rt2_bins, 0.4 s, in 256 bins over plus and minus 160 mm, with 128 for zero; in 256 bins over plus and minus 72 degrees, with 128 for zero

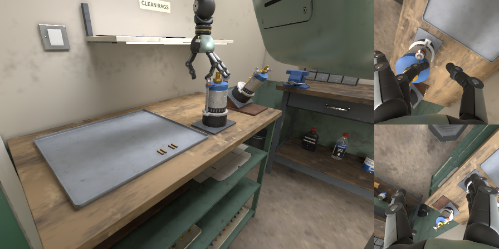R 449 -184 362, 0 0 -100, 0 100 0, 126, tips 0 -75 145, 23 74 147, 0 74 147, -23 74 147. L 603 150 224, -1 0 -100, 34 94 0, 35, tips 0 29 145, 23 -100 131, 0 -24 146, -23 -102 129. Base. Camera -153 219 343, 92 -2 -40, -2 -100 2

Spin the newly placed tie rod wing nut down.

0 128 128 128 128 128 128 0 128 128 128 128 128 128 128 128 128 128 128 128 110 114 128 128 128 128 180 128 128 128 128 128 128 128 127 128 128 128 128 128 128 128
